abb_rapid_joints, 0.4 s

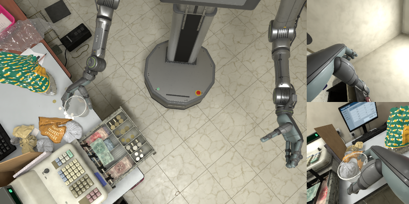R joints -15 23 89 -43 -29 145, 498 -556 102, 84 12 -53, 14 -99 1, 109, tips 18 -8 148, 25 119 149, 5 120 149, -15 120 145, -33 119 124. L joints -4 17 104 0 -4 108, 636 339 356, 78 -62 8, -62 -78 -4, 114, tips 18 13 147, 25 -124 148, 5 -124 149, -15 -125 145, -33 -123 122. Torso joints 945. Camera 705 -141 1278, -23 -3 -97, -10 99 0
T_ROB_R: MoveAbsJ [-15.2,22.9,89.2,-42.5,-28.5,145.0], vmax, fine, tool0;
T_ROB_R: g_MoveTo 109.2;
T_ROB_R: Set_thumb [18.0,-7.7,148.0];
T_ROB_R: Set_index [25.0,118.9,149.5];
T_ROB_R: Set_middle [4.8,119.8,149.1];
T_ROB_R: Set_ring [-14.9,120.1,144.7];
T_ROB_R: Set_little [-33.3,119.3,124.4];
T_ROB_L: MoveAbsJ [-4.2,17.1,104.0,0.1,-4.4,107.8], vmax, fine, tool0;
T_ROB_L: g_MoveTo 114.2;
T_ROB_L: Set_thumb [17.9,12.6,147.0];
T_ROB_L: Set_index [25.1,-124.1,148.4];
T_ROB_L: Set_middle [4.7,-124.5,149.1];
T_ROB_L: Set_ring [-14.9,-125.3,144.7];
T_ROB_L: Set_little [-33.4,-123.0,122.4];
Set_torso [945.0];

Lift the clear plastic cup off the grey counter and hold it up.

T_ROB_R: MoveAbsJ [-13.9,22.5,87.3,-43.4,-28.0,145.6], vmax, fine, tool0;
T_ROB_R: g_MoveTo 102.2;
T_ROB_R: Set_thumb [18.1,-2.4,148.2];
T_ROB_R: Set_index [25.0,116.7,149.4];
T_ROB_R: Set_middle [4.7,118.3,149.1];
T_ROB_R: Set_ring [-14.9,116.6,144.7];
T_ROB_R: Set_little [-33.2,116.2,125.9];
